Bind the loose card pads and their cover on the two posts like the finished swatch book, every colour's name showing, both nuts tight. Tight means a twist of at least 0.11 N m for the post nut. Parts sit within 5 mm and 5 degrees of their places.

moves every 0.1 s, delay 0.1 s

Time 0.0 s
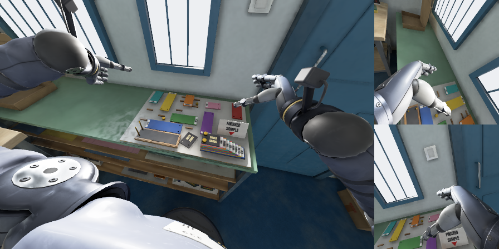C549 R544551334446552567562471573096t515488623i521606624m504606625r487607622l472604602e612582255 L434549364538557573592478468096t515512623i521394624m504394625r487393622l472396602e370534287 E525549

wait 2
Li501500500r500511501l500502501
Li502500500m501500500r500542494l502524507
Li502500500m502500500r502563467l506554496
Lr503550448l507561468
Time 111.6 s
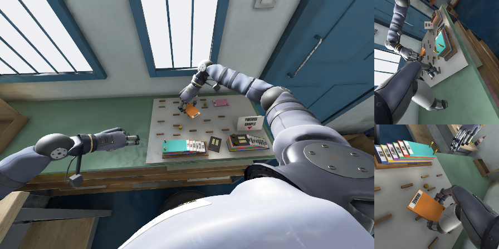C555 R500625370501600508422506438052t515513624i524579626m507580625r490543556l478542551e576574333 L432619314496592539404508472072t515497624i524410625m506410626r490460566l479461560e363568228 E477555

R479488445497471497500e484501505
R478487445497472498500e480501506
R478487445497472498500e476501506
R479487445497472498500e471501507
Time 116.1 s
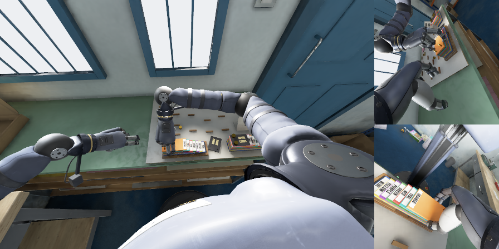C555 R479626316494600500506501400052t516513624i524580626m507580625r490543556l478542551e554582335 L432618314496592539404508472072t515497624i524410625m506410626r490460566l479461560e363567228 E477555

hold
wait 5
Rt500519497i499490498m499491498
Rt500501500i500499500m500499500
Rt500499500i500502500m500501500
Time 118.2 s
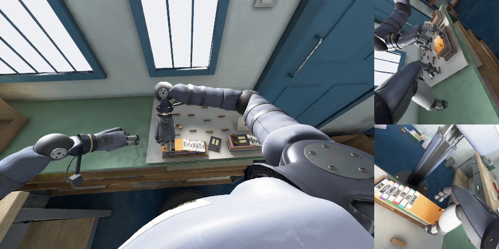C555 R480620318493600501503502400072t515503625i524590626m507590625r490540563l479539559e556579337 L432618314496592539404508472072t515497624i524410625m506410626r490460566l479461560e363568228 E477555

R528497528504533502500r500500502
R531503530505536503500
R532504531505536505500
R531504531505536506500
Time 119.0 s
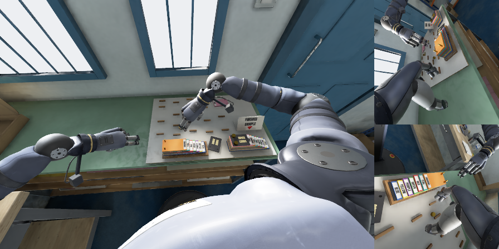C555 R505619343493598521417506445072t515503625i524590626m507590625r490540566l479539559e599571320 L432619314496592539404508472072t515497624i524410625m506410626r490460566l479461560e363568228 E477555

R531505532503536509500
R531504531503535510500
R531505532503535510500
R530505532503535509500
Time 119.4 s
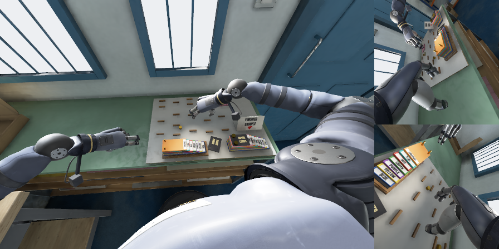C555 R519621357494596528400495496072t515503625i524590626m507590625r490540566l479539559e613563307 L432618314496592539404508472072t515497624i524410625m506410626r490460566l479461560e363568228 E477555

R529505531503534509500
R528505529503533510500
R528505529503532510500e505503490
R528504530503532510500e503514490
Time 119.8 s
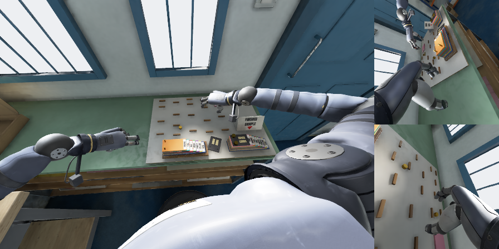C555 R532623370497594534412481544072t515503625i524590626m507590625r490540566l479539559e618558301 L432619314496592539404508472072t515497624i524410625m506410626r490460566l479461560e363568228 E477555

R530505532502534511500e500519493
R531505534503535512500
R531505534503535512500
R530506531503534511500
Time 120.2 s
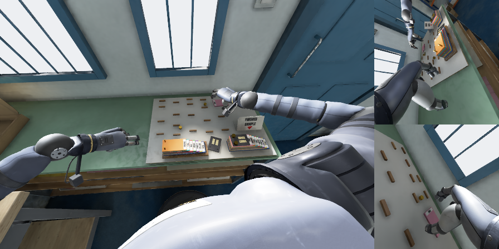C555 R545624383499592539447467578072t515503625i524590626m507590625r490540566l479539559e618564298 L432619314496592539404508472072t515497624i524410625m506410626r490460566l479461560e363568228 E477555

R524505524503527508500
R516503516502519506500
R508502508501510503500
R503501503
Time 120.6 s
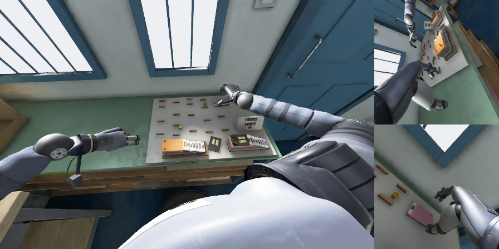C555 R555626394502591542486459590072t515503625i524590626m507590625r490540566l479539559e615575297 L432619314496592539404508472072t515497624i524410625m506410626r490460566l479461560e363568228 E477555

hold
hold
R500504502495501500500t500499500i500501500m500501500
R500508505489501500500
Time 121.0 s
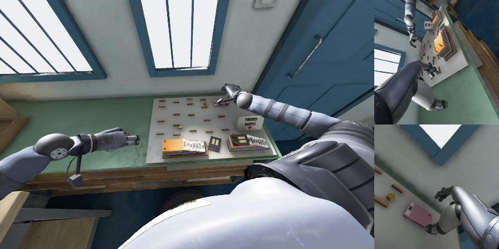C555 R556626395503591542489459590072t515503625i524590626m507590625r490540566l479539559e615576297 L432619314496592539404508472072t515497624i524410625m506410626r490460566l479461560e363568228 E477555

R500512508484500501500
R500514510481500501500
R501514510481500501500
R500513508483500501500
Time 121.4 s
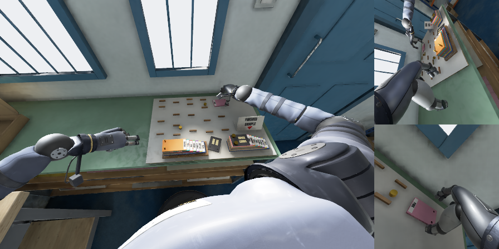C555 R556631397502598521490479597073t515503625i524591626m507591625r490540566l479539559e611577303 L432619314496592539404508472072t515497624i524410625m506410626r490460566l479461560e363568228 E477555

R500513506487500501500
R500512504491500500500
R500512501
R500510500499500500500
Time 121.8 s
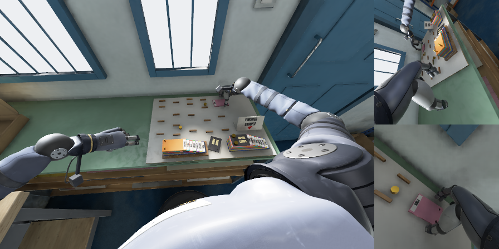C555 R556637399500600501490499599073t515503625i524591626m507591625r490540566l479539559e605580309 L432619314496592539404508472072t515497624i524410625m506410626r490460566l479461560e363568228 E477555

R500507499
hold
hold
R500501500t500504500i500496500m500495500
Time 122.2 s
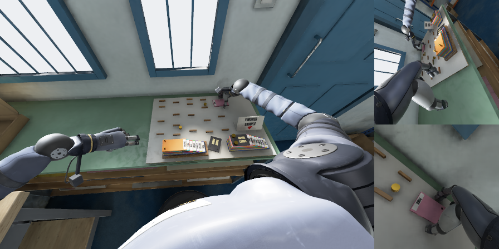C555 R556640399500600500490500599074t515503625i524591626m507591625r490540566l479539559e604581309 L432619314496592539404508472072t515497624i524410625m506410626r490460566l479461560e363568228 E477555

hold
Rt500504500i500496500m500495500
Rt500504500i500496500m500495501
Rt500504500i500496500m500495500
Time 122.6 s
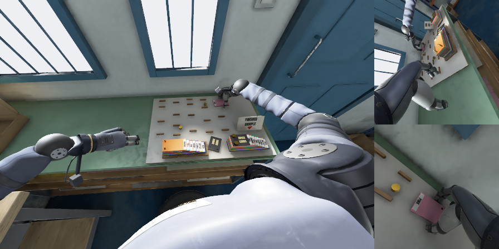C555 R556640399500600500490500599066t515507625i524588626m507587625r490540566l479539559e604581309 L432619314496592539404508472072t515497624i524410625m506410626r490460566l479461560e363568228 E477555

Rt500504500i500496500m500495500
Rt500504500i500496500m500495500
Rt500504500i500496500m500495500
Rt500504500i500496500m500495500
